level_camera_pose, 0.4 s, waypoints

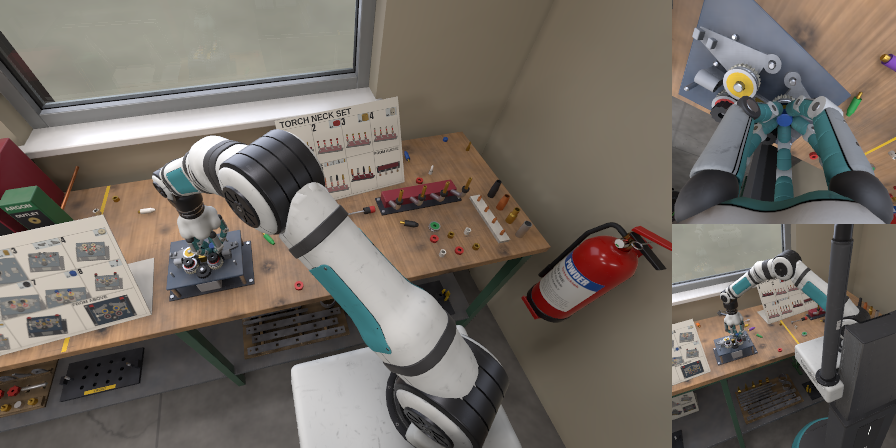R -343 737 487, 0 100 0, 100 0 -4, 18, tips 0 -16 146, 16 -5 146, 10 15 147, -10 14 147, -15 -4 147. Base. Camera 1702, 0 80 61, 100 0 0
R414684372500600500600500496018t500500500i500500500m500500500r500500500l500500500 B500500500

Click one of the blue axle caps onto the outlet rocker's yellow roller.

R414685372500600500600500496027t500496500i504498500m503503500r497504500l496498500
